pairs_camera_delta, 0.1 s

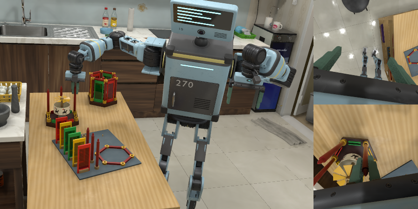R -479 -75 2146, -11 91 40, 99 7 13, 13. L 356 -7 1508, -11 91 40, -98 -16 9, 110. Base. Camera 1025, 11 -91 -41

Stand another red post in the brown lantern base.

R: position x=-1 y=+4 z=+3 grip=-6 | L: position x=+0 y=+0 z=+0 | base forward=+0 left=+0 turn_left=+0.0
